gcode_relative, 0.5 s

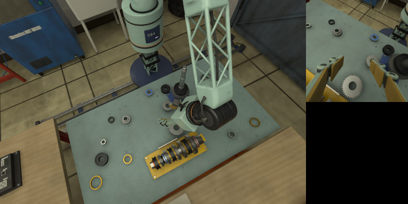R 765 -228 897, -49 -21 -85, -43 90 2, 87. Camera 1006 -376 1618, -42 14 -90, 45 89 -7

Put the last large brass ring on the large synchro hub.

G91 G1 X24.6 Y-112.1 Z-12.3 A0.1 B0.0 C9.0 S87.2
